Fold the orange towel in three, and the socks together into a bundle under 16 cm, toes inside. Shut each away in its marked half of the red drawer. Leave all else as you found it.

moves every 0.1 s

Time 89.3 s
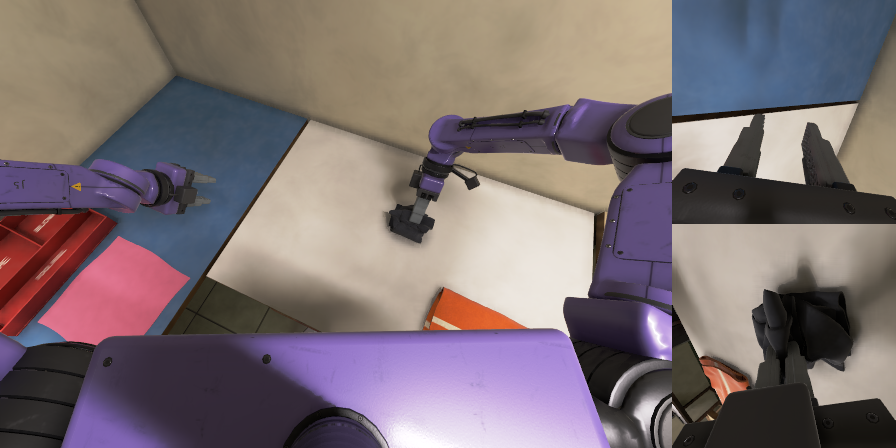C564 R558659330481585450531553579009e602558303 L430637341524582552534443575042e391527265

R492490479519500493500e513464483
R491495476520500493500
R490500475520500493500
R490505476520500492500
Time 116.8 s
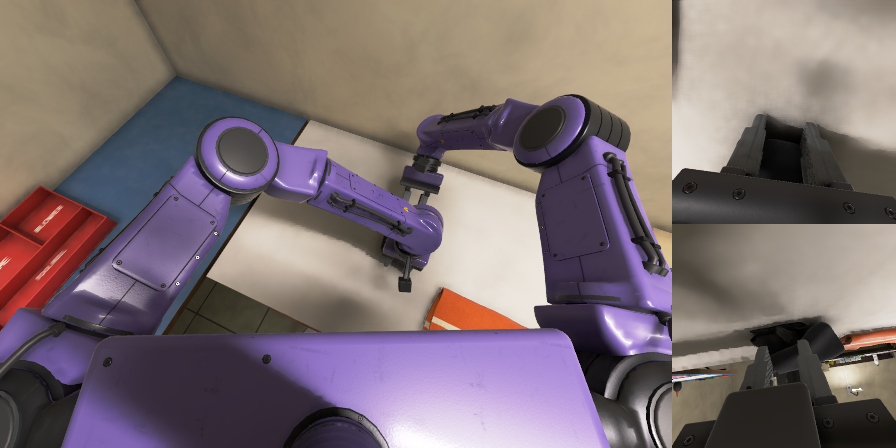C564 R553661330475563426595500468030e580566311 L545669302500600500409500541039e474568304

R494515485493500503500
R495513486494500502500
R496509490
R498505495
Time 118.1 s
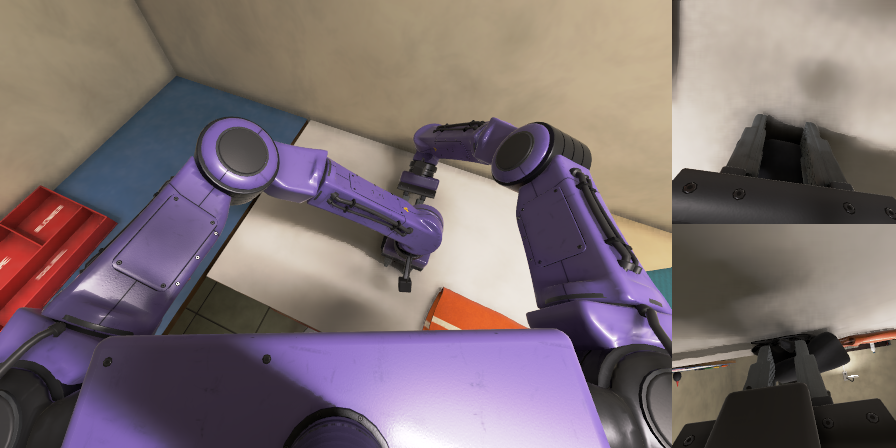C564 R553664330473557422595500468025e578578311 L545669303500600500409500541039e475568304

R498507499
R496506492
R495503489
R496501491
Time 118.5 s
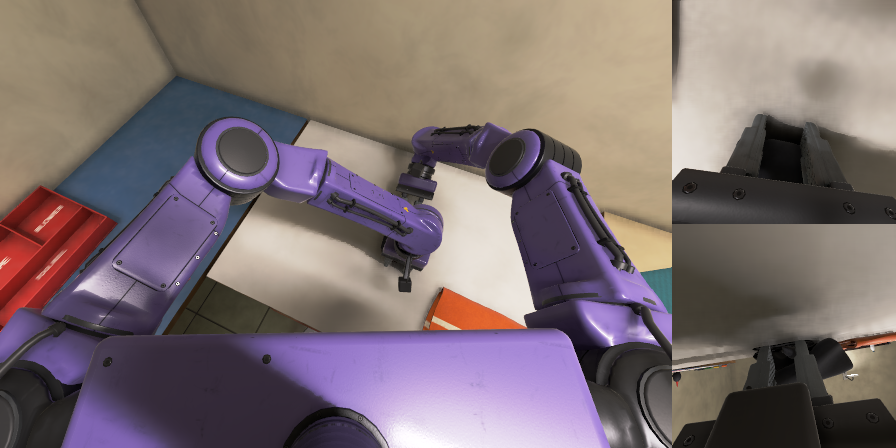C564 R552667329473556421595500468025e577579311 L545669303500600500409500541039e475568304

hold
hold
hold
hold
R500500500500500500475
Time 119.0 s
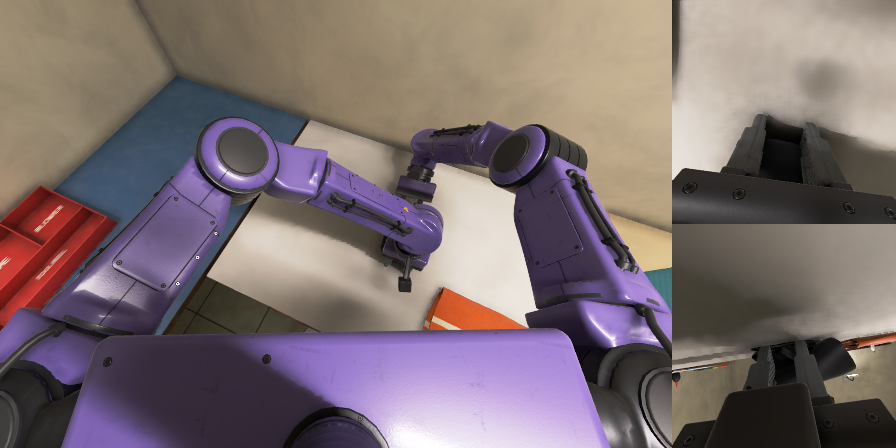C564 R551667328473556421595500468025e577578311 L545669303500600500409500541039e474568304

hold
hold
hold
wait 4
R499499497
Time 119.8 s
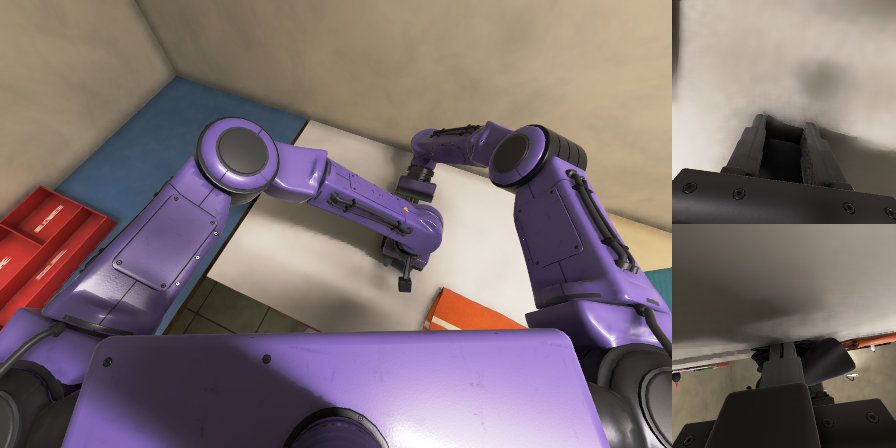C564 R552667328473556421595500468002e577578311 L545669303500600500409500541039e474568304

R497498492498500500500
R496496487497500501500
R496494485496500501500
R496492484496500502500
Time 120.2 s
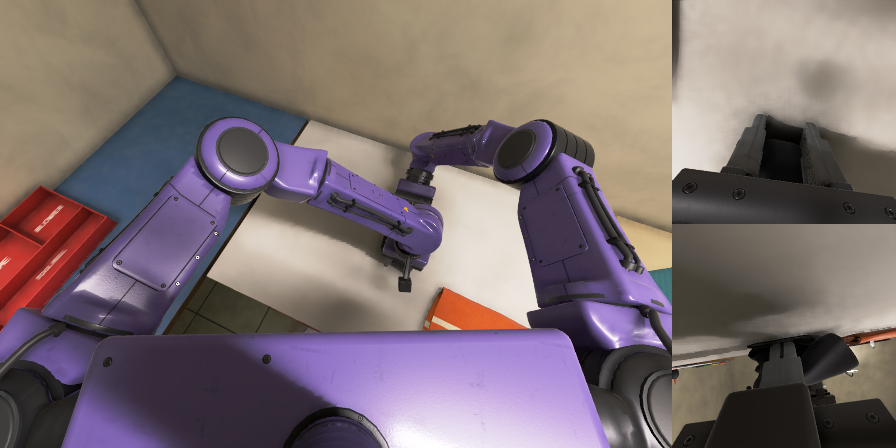C564 R550665324473553420595500468002e578576311 L545669303500600500409500541039e475568304

R497490484494500502500
R498489484493500502500
R498490483493500503500
R498492481493500503500
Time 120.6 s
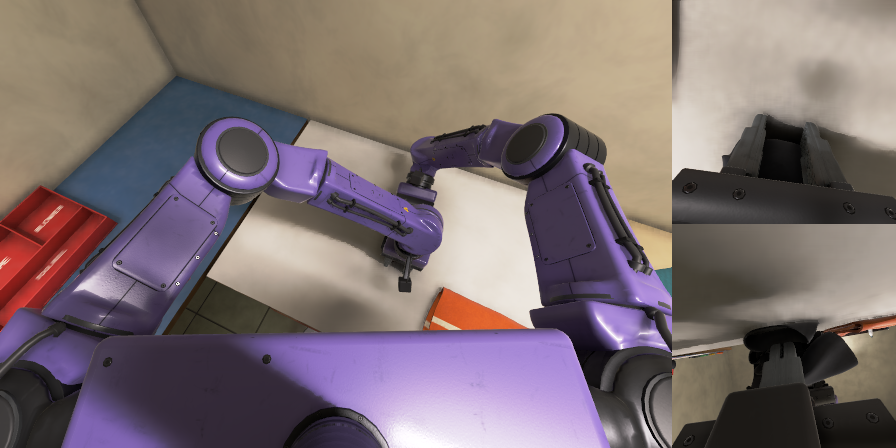C564 R550662319472547416595500468002e580573311 L545669303500600500409500541039e475568304

R498495480493500503500
R498497483494500502500
hold
hold
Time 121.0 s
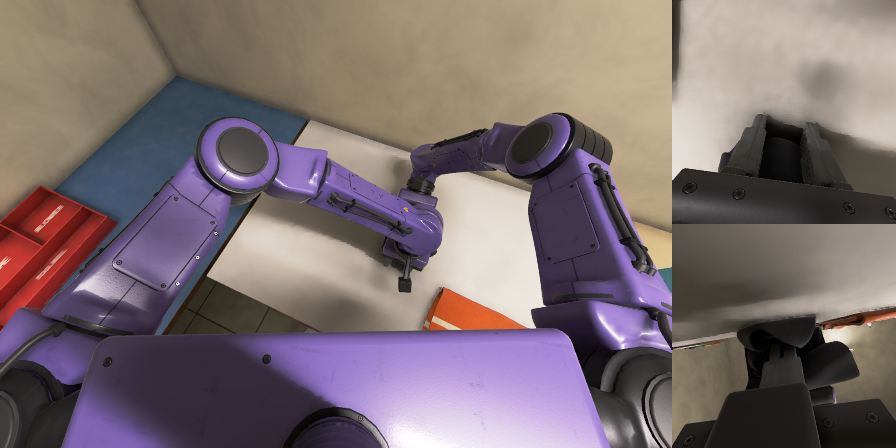C564 R549661314471541414595500468002e581573311 L545669302500600500409500541039e474568304

R500500498499500500500
hold
R500500499
hold
R500500499500500500514
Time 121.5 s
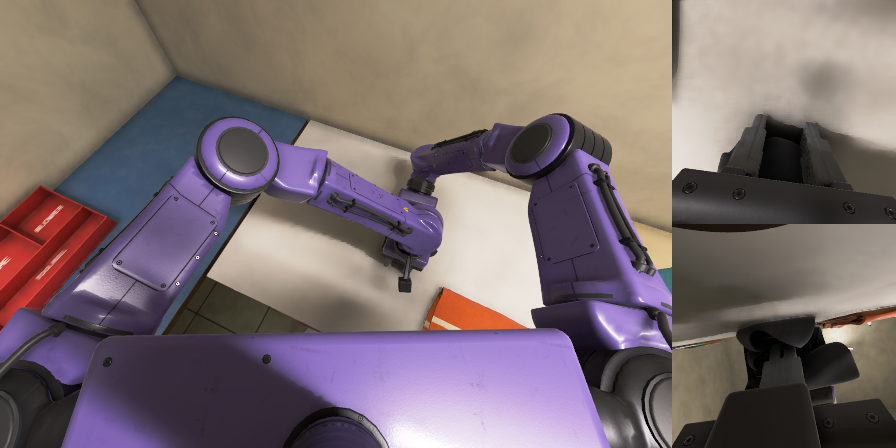C564 R549661314471541414595500468002e581573311 L545669302500600500409500541039e475568304

R500500499500500500512
hold
hold
R500499501
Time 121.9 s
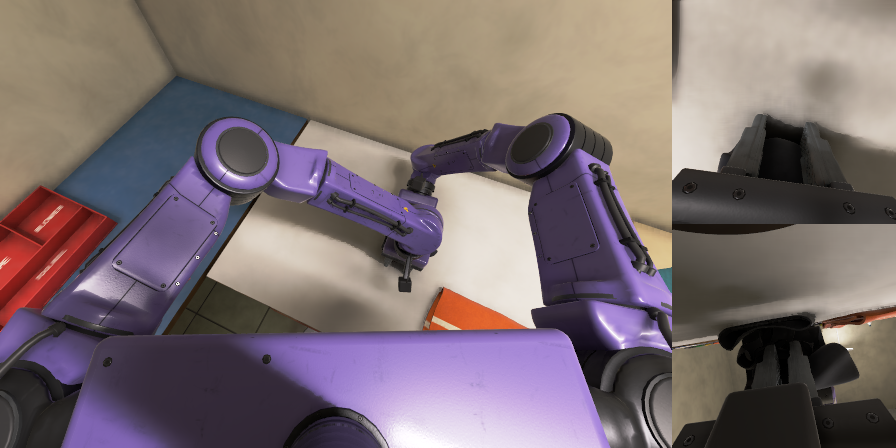C564 R549661314471541414595500468014e581573311 L545669303500600500409500541039e475568304

R502497507502500499500
R504495515503500499500
R506493521505499498500
R507492523505499498500
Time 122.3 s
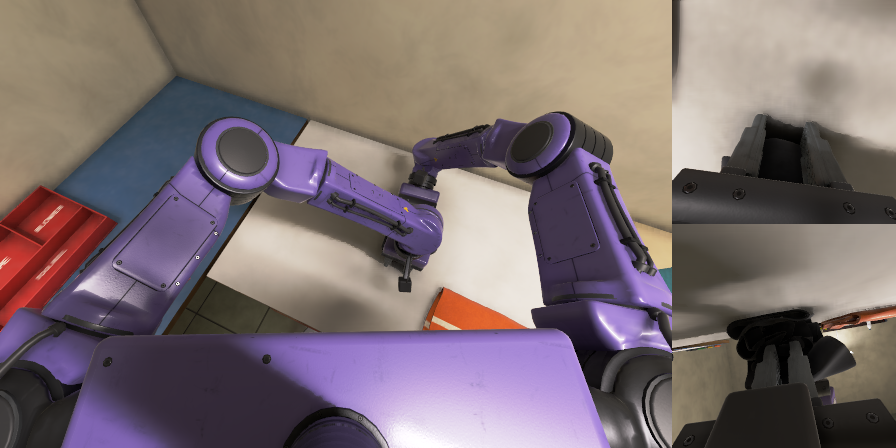C564 R550660318471544415595500468014e581573311 L545669303500600500409500541039e474568304

R507491523506500498500
R508491522506500498500
R507490521510500497500e505485499
R507489519515500495500
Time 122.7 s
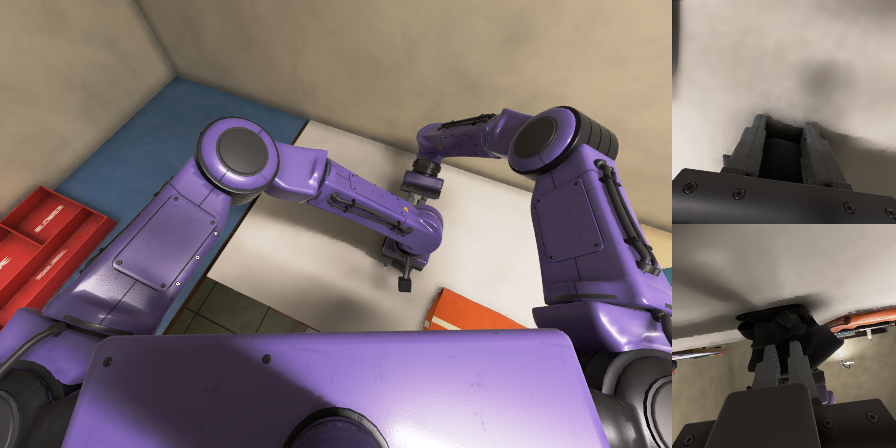C564 R553657326473552419595500468014e581571311 L545669303500600500409500541039e474568304

R506487519519500494500
R506486517521500493500
R506485517522500493500
R506485516522500493500
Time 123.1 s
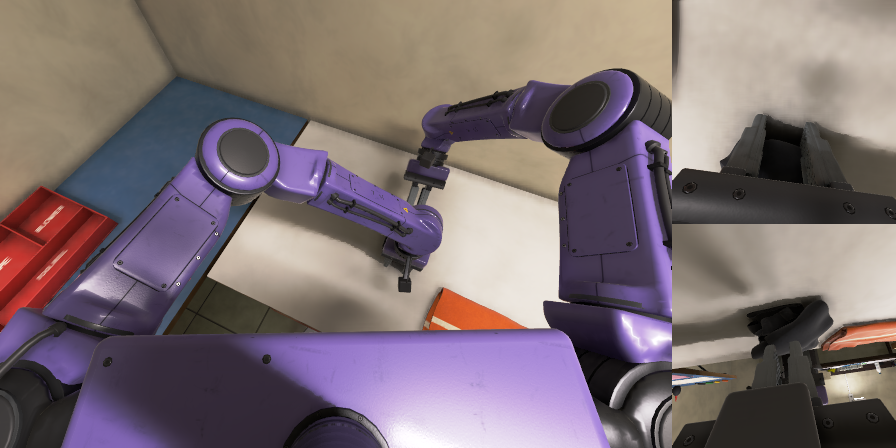C564 R555653331478571434595500468014e583557310 L545669303500600500409500541039e475569304

R505489512516500495500
hold
hold
hold
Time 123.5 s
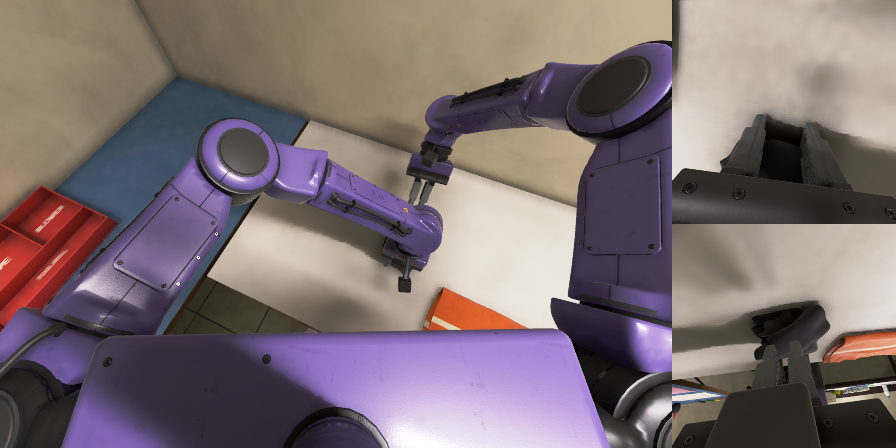C564 R556650334480579442595500468014e584549308 L545669303500600500409500541039e475569304

hold
hold
R500500500500500500540 L498487498500500500490e490499504
R500500500500500500540 L495474496e484491506
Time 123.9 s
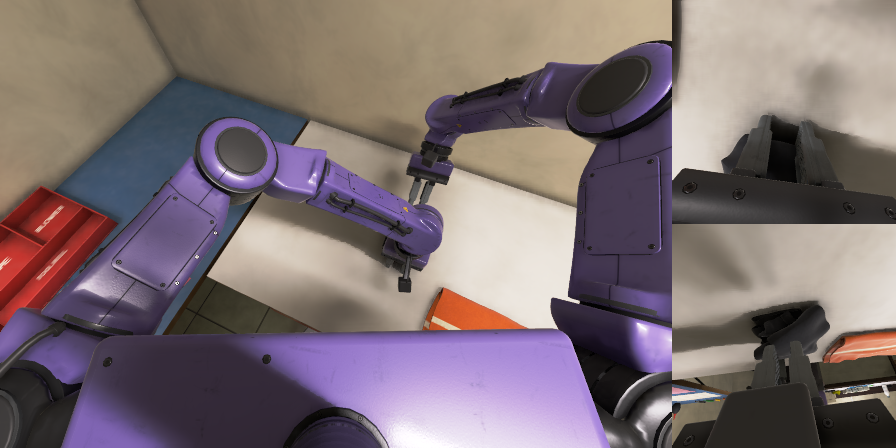C564 R556650334480579442595500468031e584549308 L545667302500600500409500541029e474568305

R500500500500500500540 L489461495500500500497e479479507
R499499500500500500540 L481456497501502500500e473470507
R499499500500500500539 L466461503502511501500e463469508
L452470511503520501500e455468507
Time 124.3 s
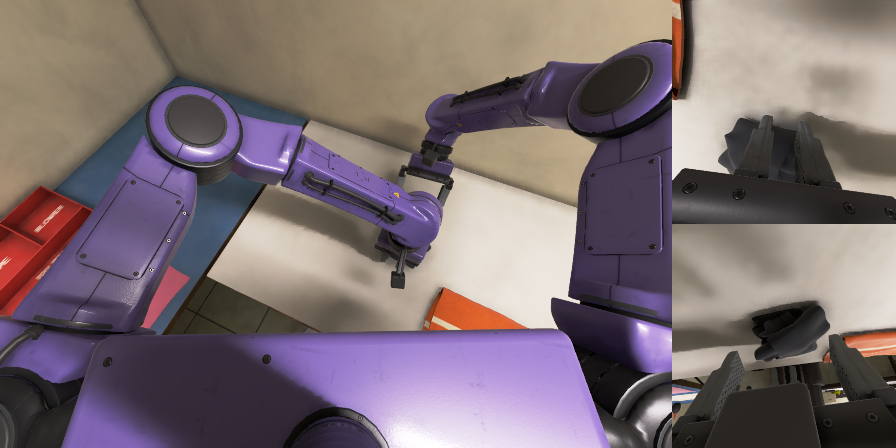C564 R556650334480579442595501468094e584549308 L537654302500600502412499547026e465560307

L440481518504526502500e447474506
L435487522504528502500e442480504
R500500500 L433490523505528503503e439486501
R500500498501500499500 L433491523505528503500e435492498
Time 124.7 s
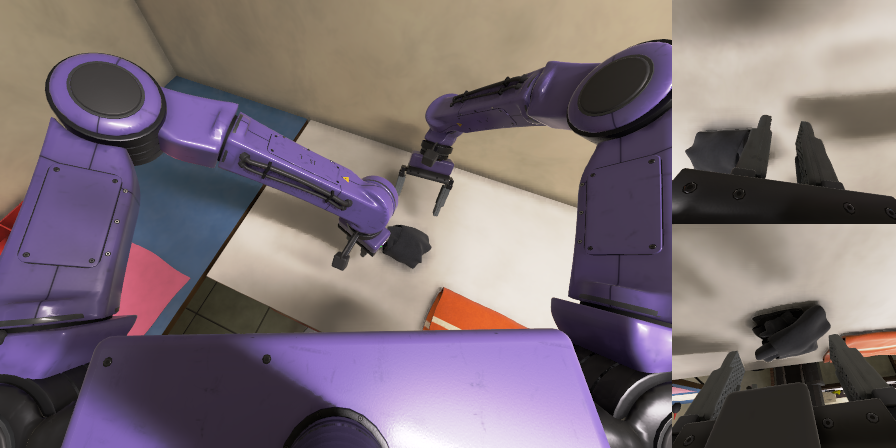C564 R556650334480579442595500468094e584549307 L517649309500600507430495571029e447553309

R497499491506501497500 L434492523505528503500e434494493
R493496481513501495500 L434493523505528503500e432497488
R488494470522502492500 L433493523505528503500e431498482
R486491462529502490500 L433492523505528503500e431501477
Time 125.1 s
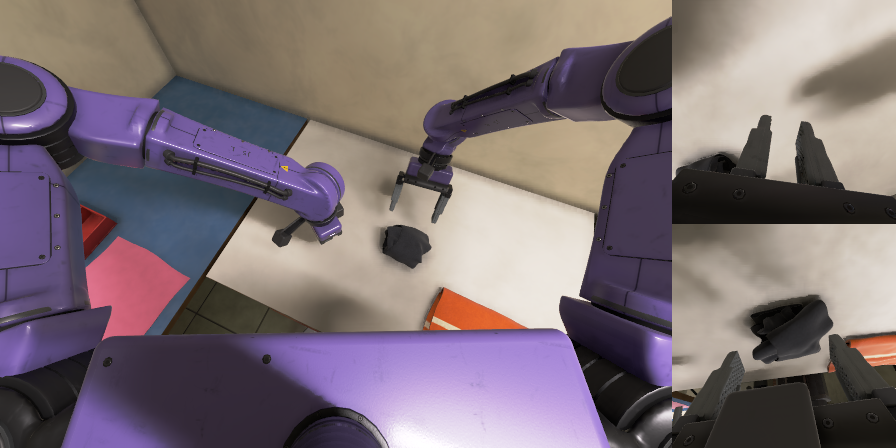C564 R553649327485588455594500467094e584539303 L496646317501599513456489589029e425551306

R485489457533502488500 L433491522505528503500e432503471
R485488456533502488500 L434492522505528503500e433504465
R487489460530502490500 L434492523505528503500e437508460
R490491467524502492500 L435492523505528502500e442510455
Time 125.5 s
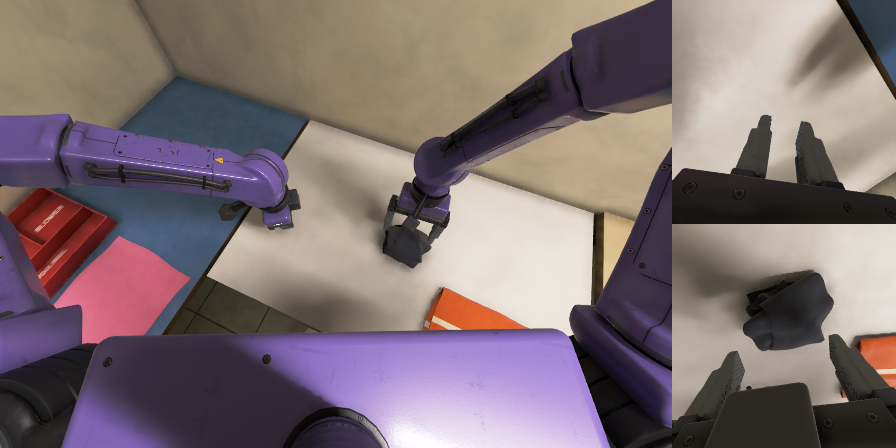C564 R549646316495599486594499465094e572517290 L477644324503598517482483597029e403553296

R495494479516501495500 L435492524504527502500e445513451
L436492523505527502500e452514449
L436492524505527503500e459517450
L437493523505527503500e465517451
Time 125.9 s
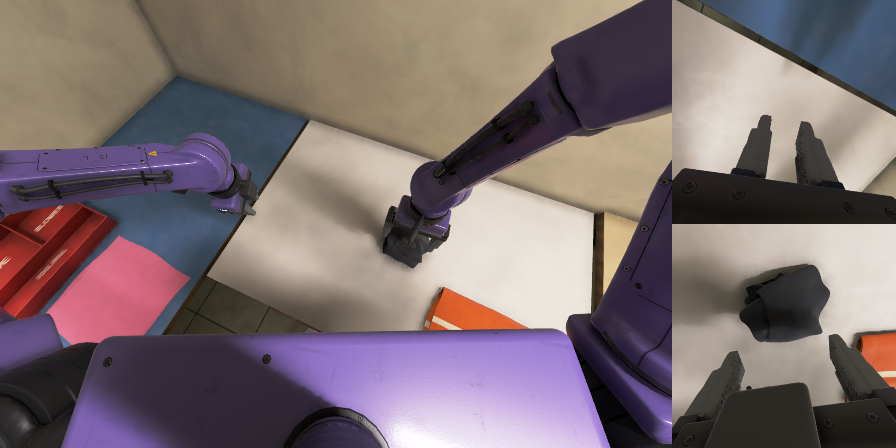C564 R548644311500600500593500464094e561511283 L454641333508597522517477596029e385557279

L442493521505525503500e473516456
R500500499 L450494517504522502500e481513465
L467496511503515502500
L483497506
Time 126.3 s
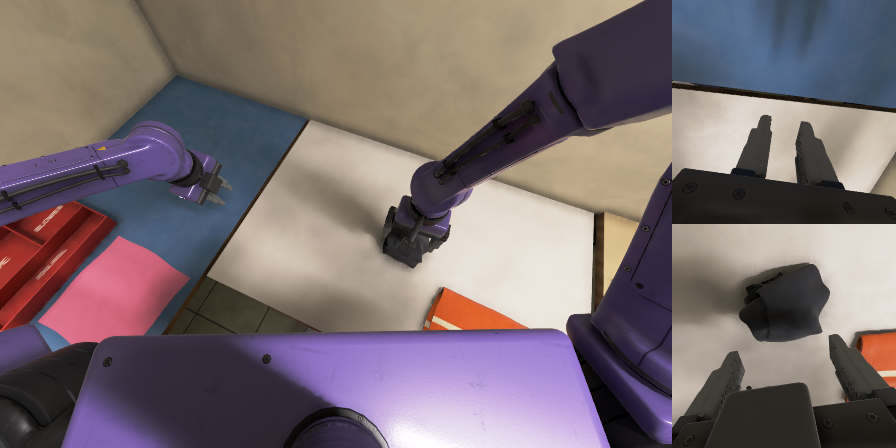C564 R548644310500600500593500464094e562511283 L439639338511597524539474588029e378562267

hold
hold
hold
hold
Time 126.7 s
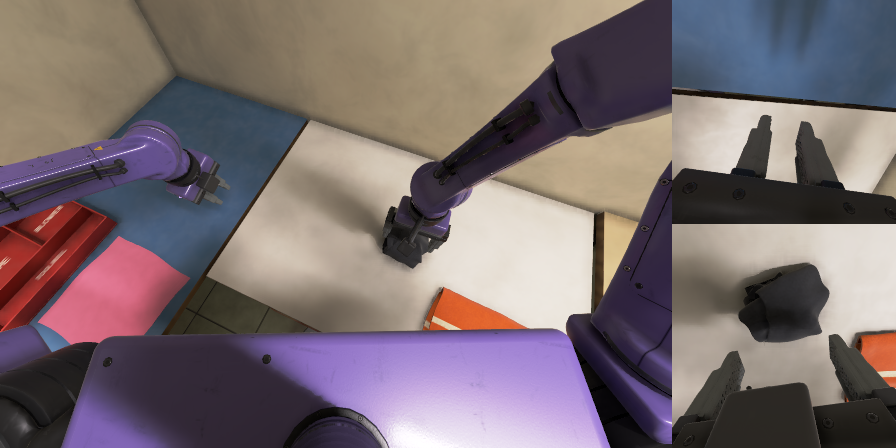C564 R548644310500600500593500464094e561511283 L438638338511597524540474588029e377562266

hold
R502513500500504500500 L500500500
R504526500500506500500
R504537500500507500500
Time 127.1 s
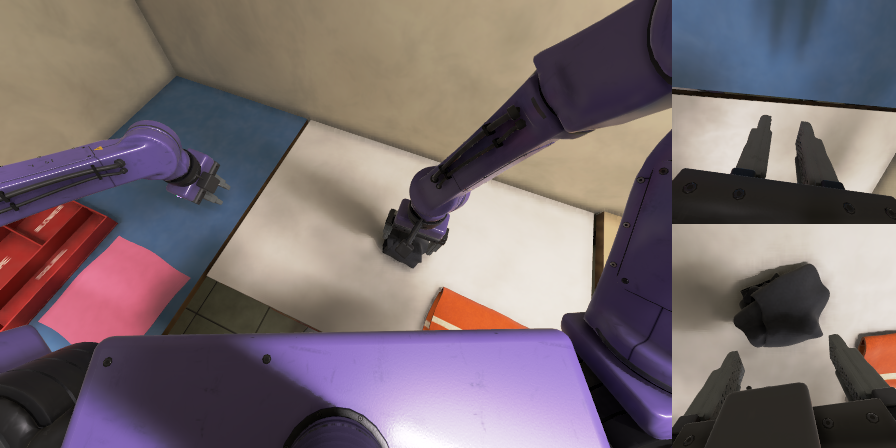C564 R548648310500600500592500461094e560513286 L438638338510597524540474588029e377562266

R503540501
R501540501
R501538500
R500536499
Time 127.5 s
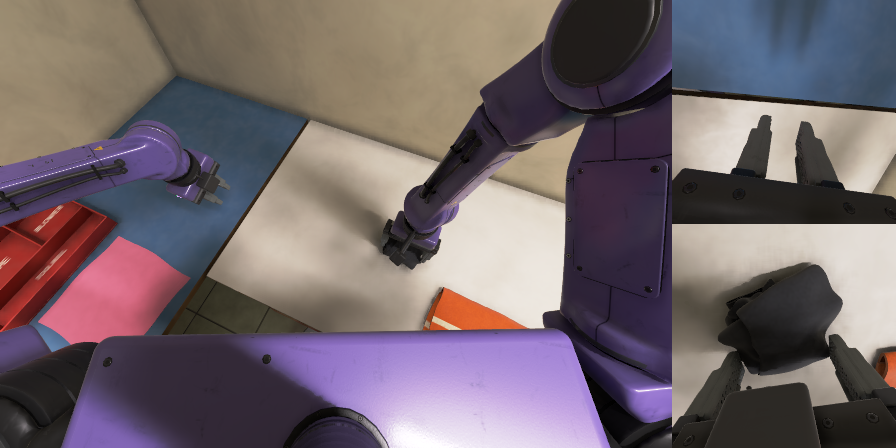C564 R549662310500600500591500458094e556524295 L438639338510597524540474588029e377562266

R500532499
R500523499
hold
hold
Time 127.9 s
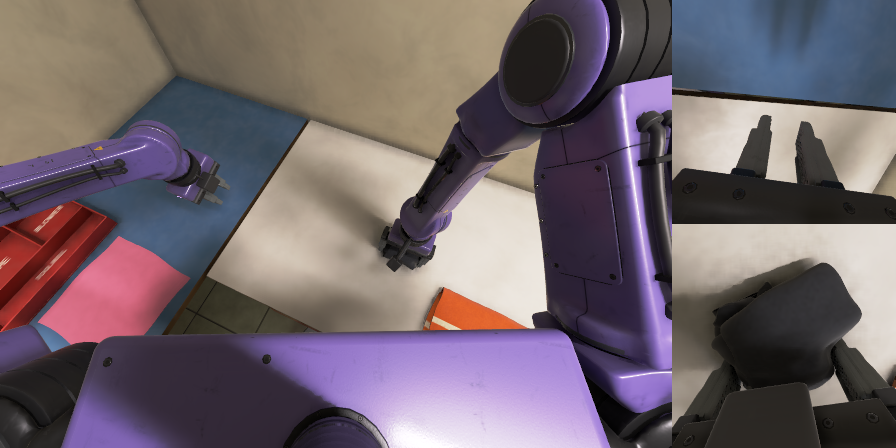C564 R549669310500600500591500458094e553531300 L438639338510597524540474588029e377562266

hold
hold
hold
hold
R500500500500500500490
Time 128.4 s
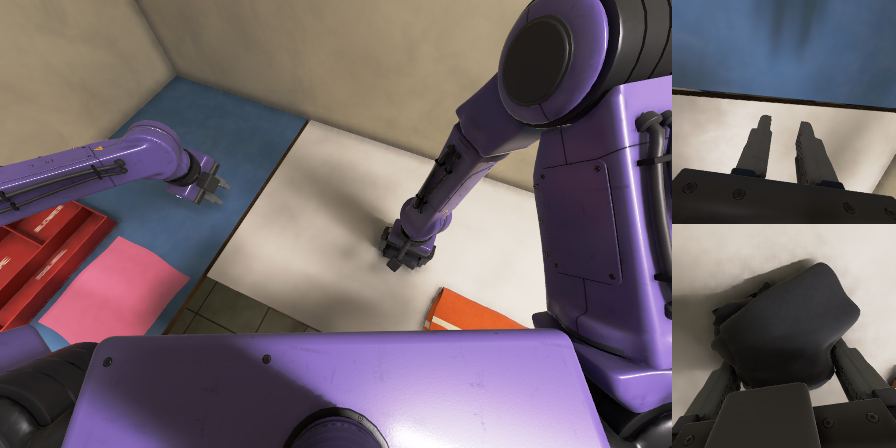C564 R549669310500600500591500458092e553531300 L438639338510597524540474588029e377562266

R500500500500500500490
R500500500500500500490
R500500500500500500490
R500500500500500500490
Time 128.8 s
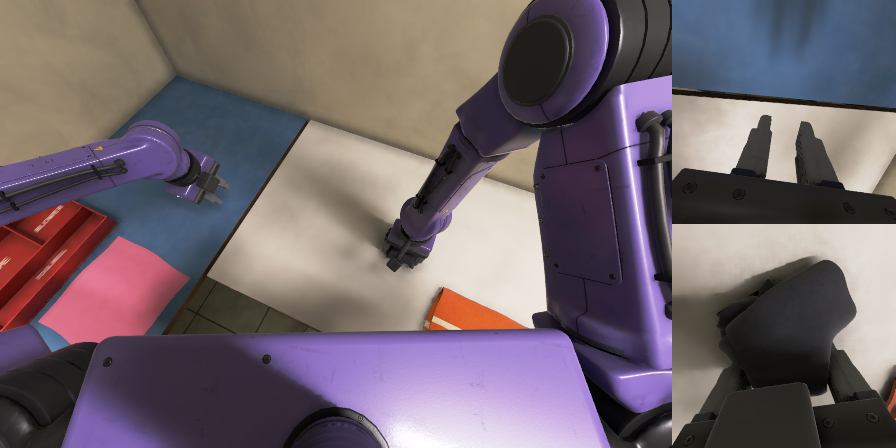C564 R549669310500600500591501458074e553531300 L438639338510597524540474588029e377562266

R500500500500500500490
R500500500500501500490
R501500500500501500490
R501500500500500500490
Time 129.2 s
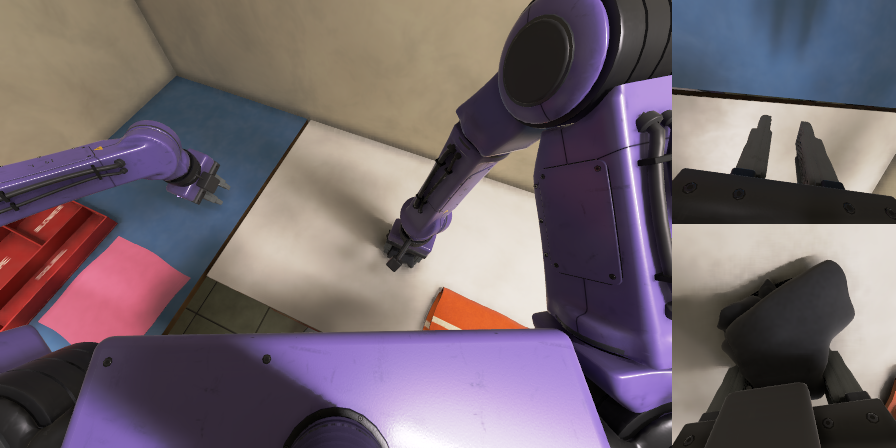C564 R549669310499600500590501457064e553531300 L438639338510597524540474588029e377562266

R501500500500500500490
R500500500
R500500500500500500490
R500500500500500500490
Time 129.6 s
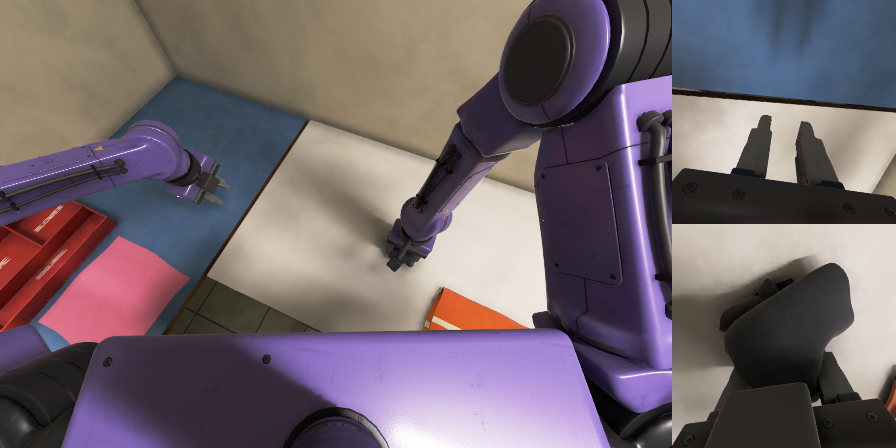C564 R549669310499600500590501457055e553531300 L438639338510597524540474588029e377562266

R500500500500500500490
R500500500500500500490
R500500500500500500490
R500500500500500500490
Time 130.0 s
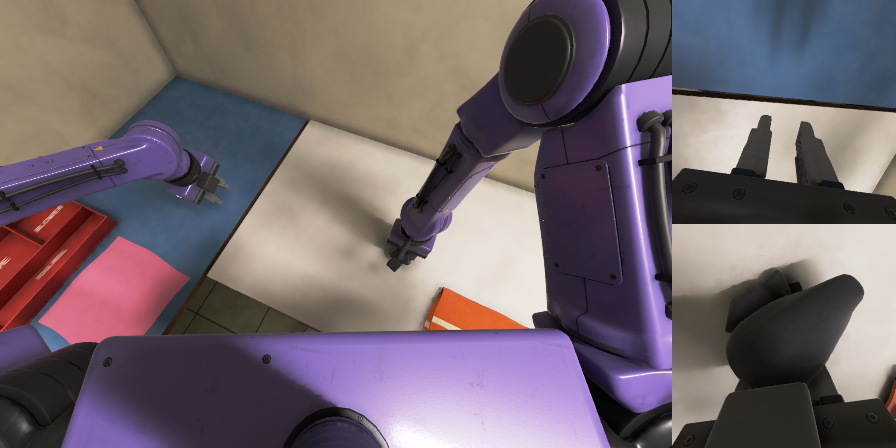C564 R549669310499600500590501457037e553531300 L438639338510597524540474588029e377562266

R500500500500500500490
R500500500500500500490
R500501500500500500490
R500501500500500500490
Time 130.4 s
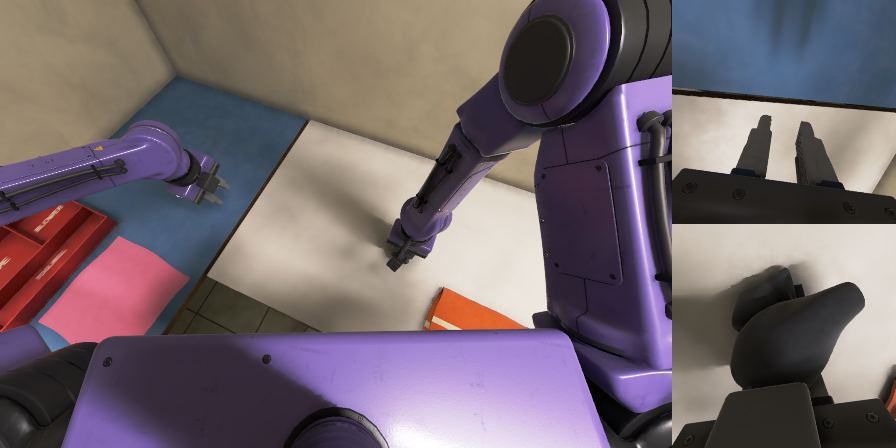C564 R549669310499600500590501457026e553531300 L438639338510597524540474588029e377562266

R500501500500500500490
R500500500500500500490
R500500500500500500490
R500500500500500500490
R500501500500500500490
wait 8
R500496500
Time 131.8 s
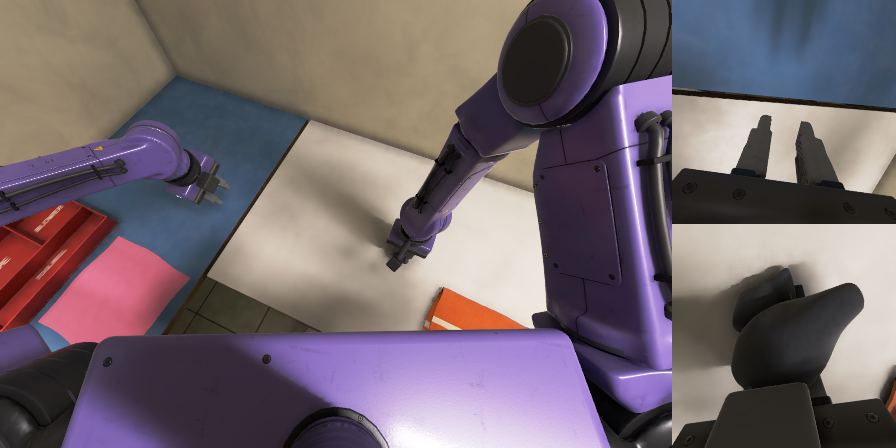C564 R549669310500600501590501457024e553531300 L438639338510597524540474588029e377562266

R500486500
R500472501
R501456503
R501448510
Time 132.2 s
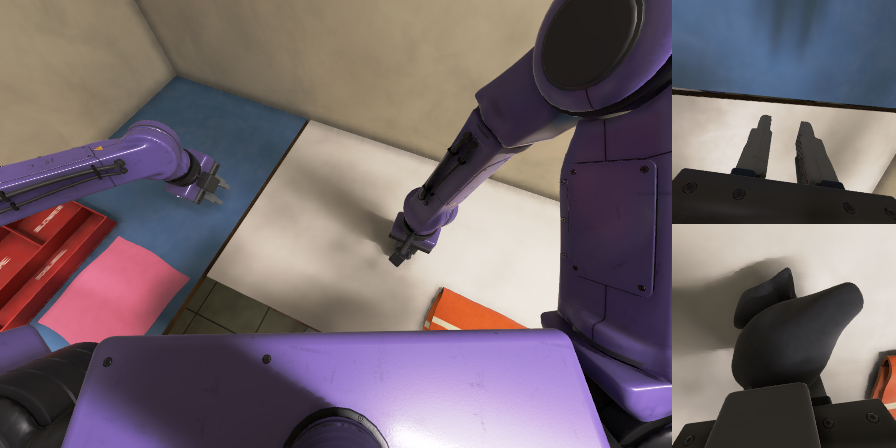C564 R549660311500600501590501457024e555524295 L438639338510597524540474588029e377562266

R501448522
R501455536499499500500
R501465548
R502474553
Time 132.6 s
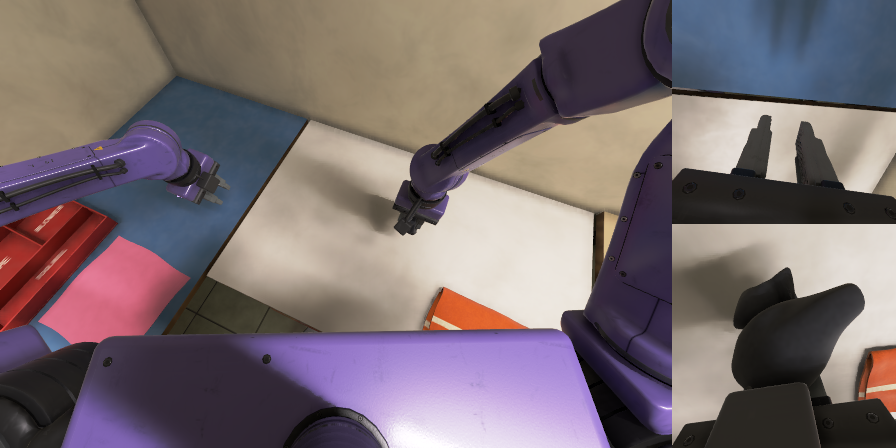C564 R549645323500600500591500458024e562515288 L438638338510597524540474588029e377562266

R502481549500499500500
R502487538e511506507
R501492522e507504505
Re504502503
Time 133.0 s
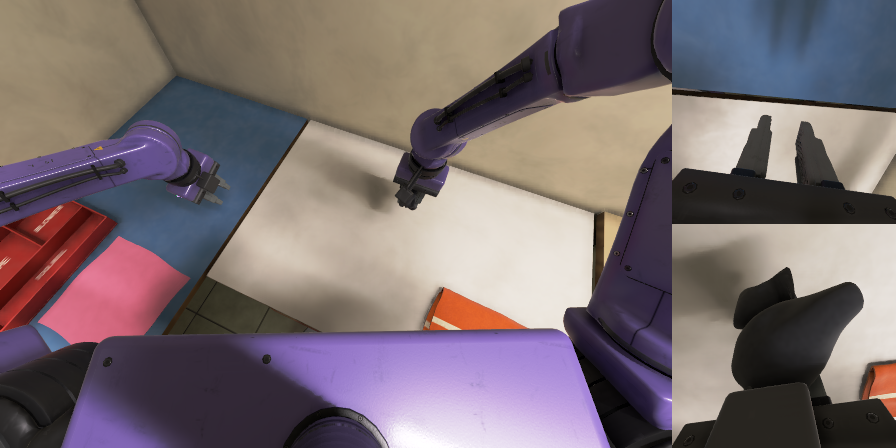C564 R550641334500600500591500459024e566517290 L438639338510597524540474588029e377562266

hold
hold
hold
R500500500
B499500500
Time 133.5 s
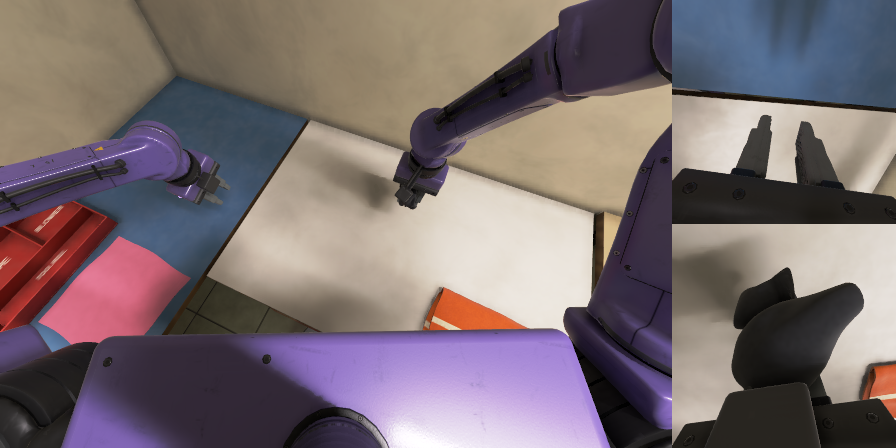C564 R550641334500600500591500459024e567517290 L438639338510597524540474588029e377562266

B497500500
R500499500 B495500500
B494500500
B493500500
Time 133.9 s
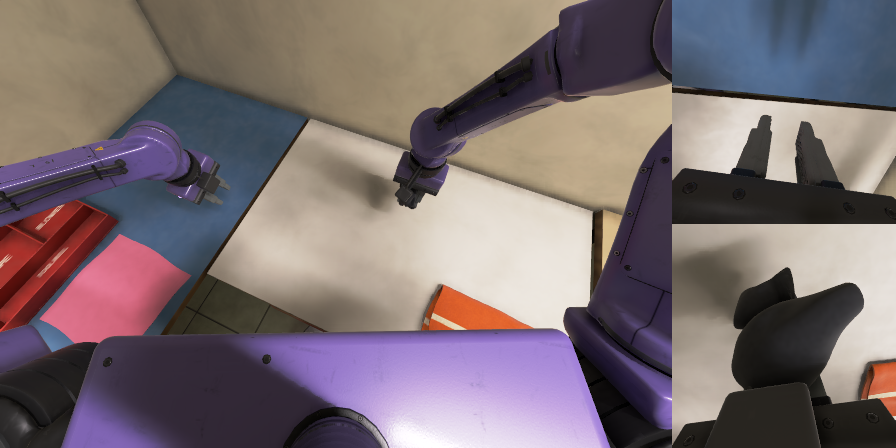C564 R550641335500600500591500459024e567517290 L438639338510597524540474588029e377562266

B492500500
B491500500
B490500500
B489500500
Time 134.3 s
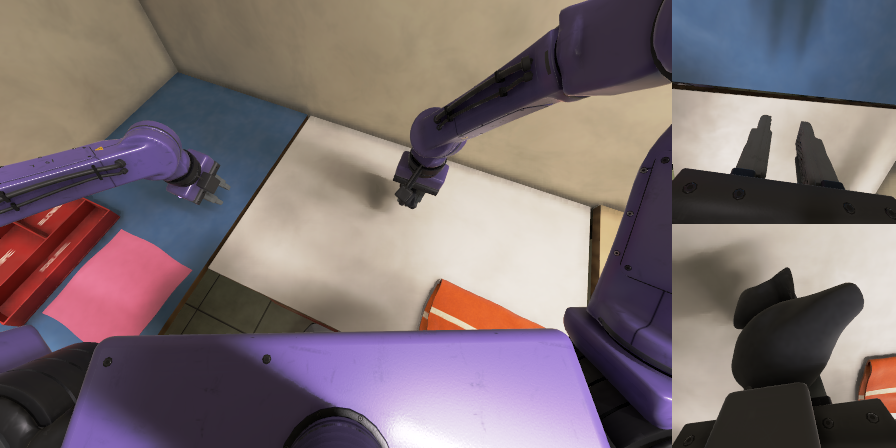C564 R550641335500600500591500459024e567517290 L438639338510597524540474588029e377562266

B489500500
B489500500
B490500500
B490500500
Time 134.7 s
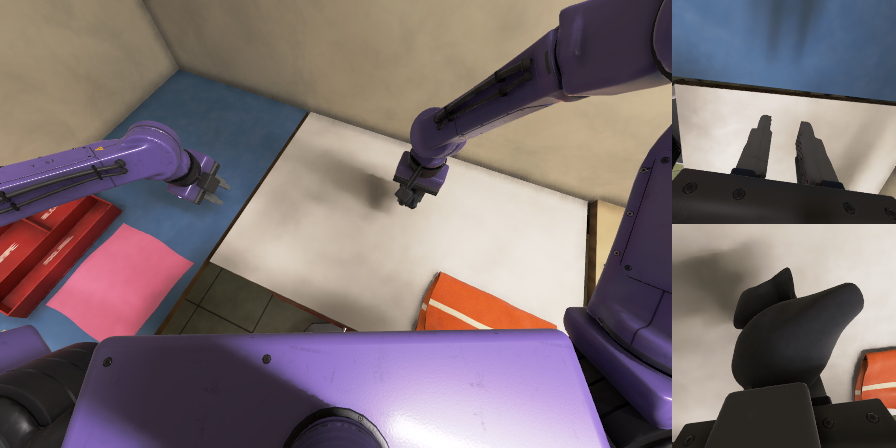C564 R550641335500600500591500459024e567517291 L438639338510597524540474588029e377562266

B491500500
B492500500
B493500500
B494500499
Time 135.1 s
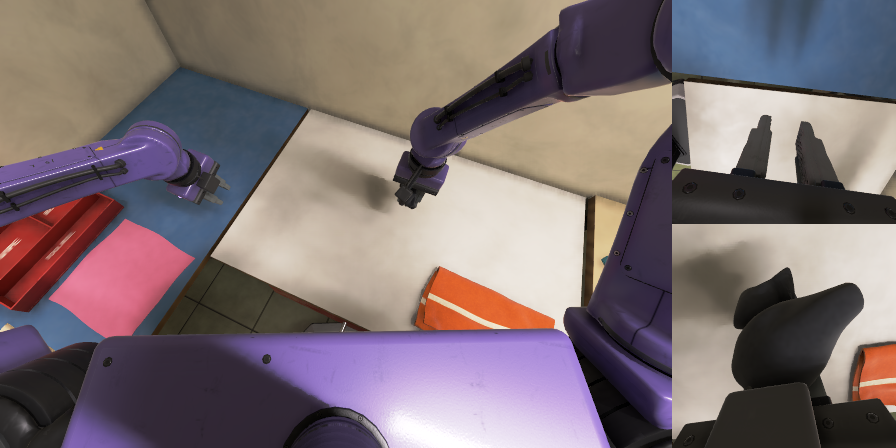C564 R550641335500600500591500459024e567517290 L438639338510597524540474588029e377562266

hold
B498500500
hold
B498500500
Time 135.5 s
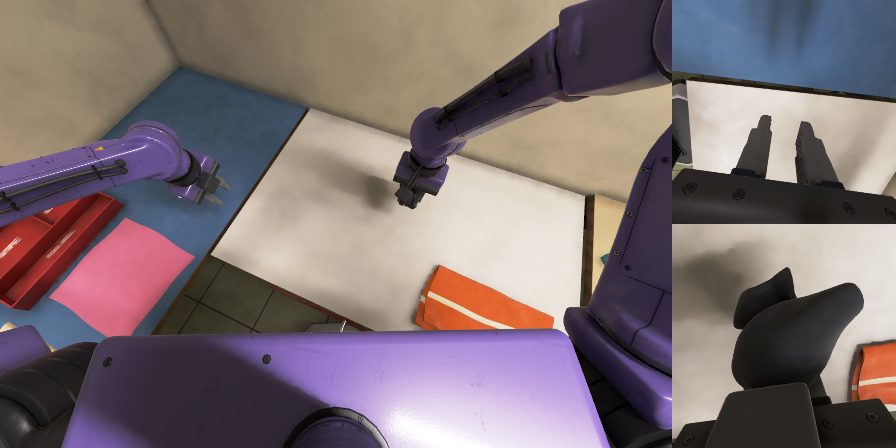C564 R550641335500600500591500459024e567517290 L438639338510597524540474588029e377562266

B498500500
B496500500
B494500500
B493500500
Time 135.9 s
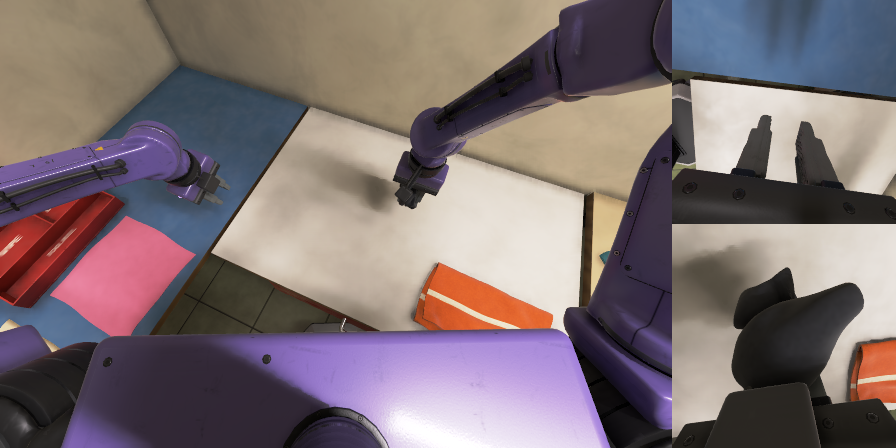C564 R550641334500600500591500459024e567517290 L438639338510597524540474588029e377562266

B492500500
B491500500
B490500500
B489500500
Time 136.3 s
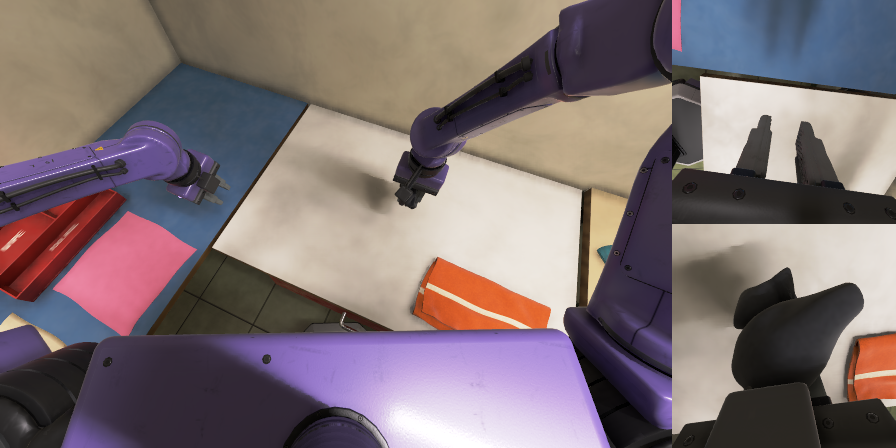C564 R550641335500600500591500459024e567517290 L438639338510597524540474588029e377562266

B489500500
B489500500
B490500500
B490500499
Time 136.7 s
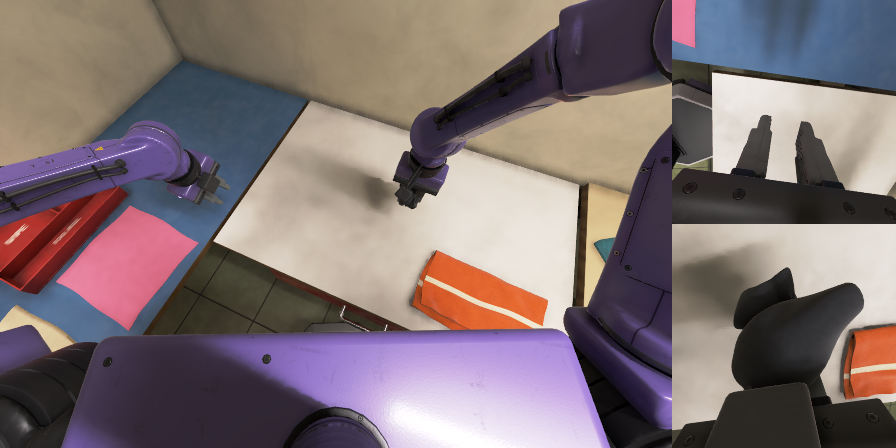C564 R550641335500600500591500459024e567517291 L438639338510597524540474588029e377562266

B491500499
B491500500
B492500500
B494500500
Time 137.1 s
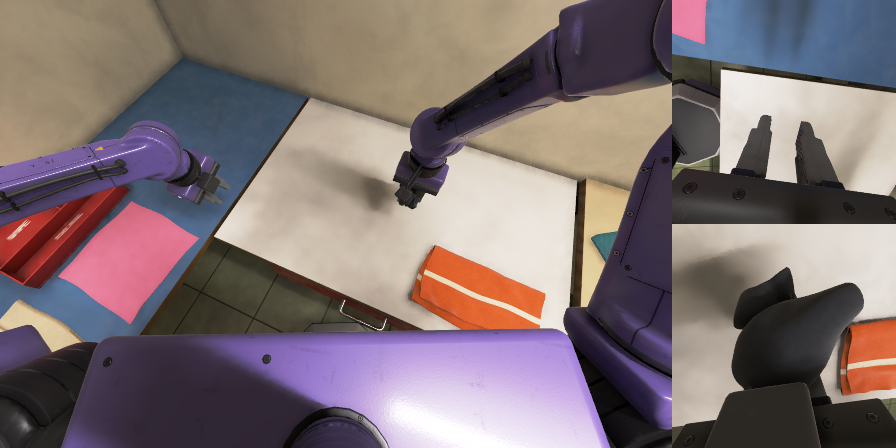C564 R550641335500600500591500459024e567517290 L438639338510597524540474588029e377562266

B496500500
B497500500
hold
hold
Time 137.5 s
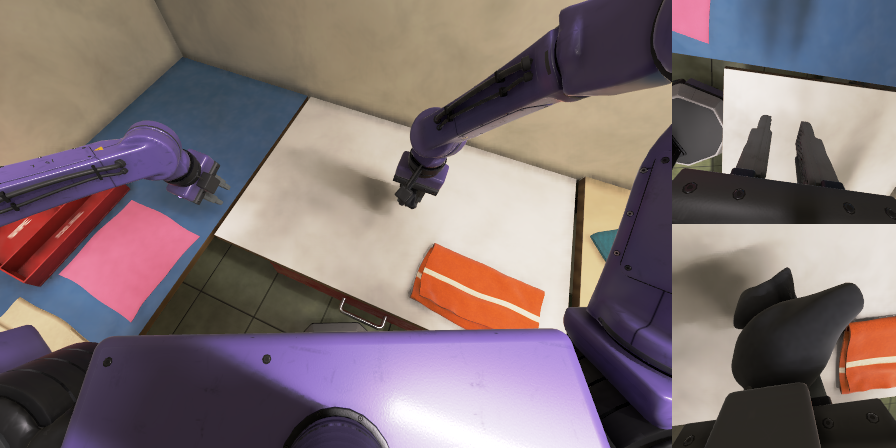C564 R550641335500600500591500459024e567517290 L438639338510597524540474588029e377562266

B498500500
B496500500
B495500500
B494500500
